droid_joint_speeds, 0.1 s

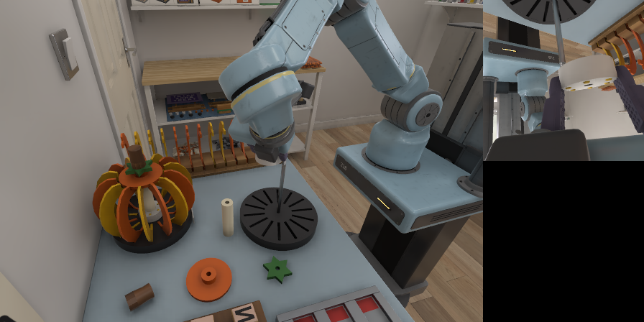R joints 3 45 45 82 -77 127 -43, 518 148 1050, -40 -40 -83, 71 -71 0, 47. Torso joints 525. Camera 705 519 1311, -24 -79 -56, -96 28 1

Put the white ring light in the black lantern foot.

[0.08, -0.07, 0.09, 0.22, 0.12, -0.15, 0.20, 0.47, 0.000]
